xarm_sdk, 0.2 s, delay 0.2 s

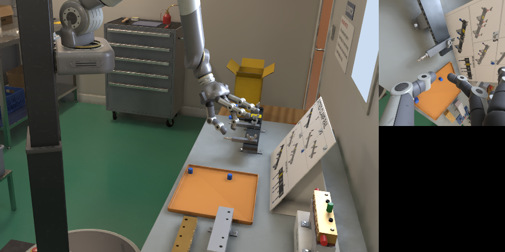R 553 -238 148, 33 -48 -81, 43 -69 58, 25, tips 0 -25 176, 30 124 157, 0 23 178, -30 125 157. Base. Camera -48 -1534 730, 30 87 -38, 95 -31 5
arm.set_servo_cartesian([552.8, -238.2, 147.7, 144.5, -1.2, 32.5])
arm.set_gripper_position(141)
arm.move_thumb(0.0, -25.4, 175.7)
arm.move_index(30.3, 124.0, 157.1)
arm.move_middle(0.0, 23.2, 177.6)
arm.move_ring(-30.3, 124.7, 157.0)
base.move(0.0, 0.0, 0.0)

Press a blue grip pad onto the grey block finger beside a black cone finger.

arm.set_servo_cartesian([541.8, -277.1, 150.2, 151.6, 10.4, 44.5])
arm.set_gripper_position(144)
arm.move_thumb(0.0, -25.7, 175.6)
arm.move_index(30.3, 123.8, 157.3)
arm.move_middle(0.0, 23.3, 177.6)
arm.move_ring(-30.3, 123.9, 157.1)
